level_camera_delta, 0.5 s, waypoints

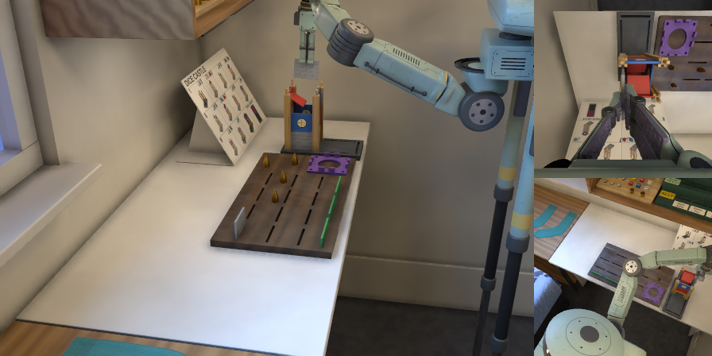R 112 478 1870, -7 100 1, -23 0 -97, 4. Base. Camera 770, -1 43 90, 100 3 0

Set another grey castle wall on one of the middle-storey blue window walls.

R500533499500500494496 B500500500
